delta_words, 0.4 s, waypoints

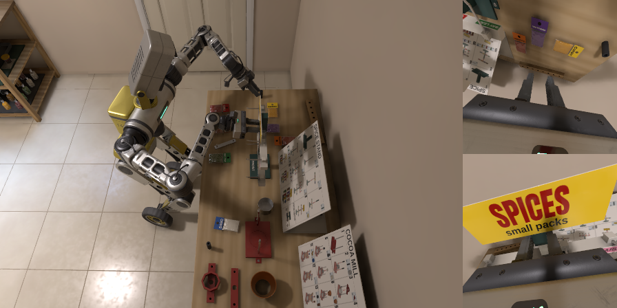R 89 1076 828, 98 18 -1, -2 1 -100, 25. L 83 1186 1129, 61 77 -19, 10 16 98, 26. Base. Camera 1402, -3 84 54, 100 4 0

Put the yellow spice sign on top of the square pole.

R right 4 down 18 tipnear 1 close 25 L tipaway 0 B500500500
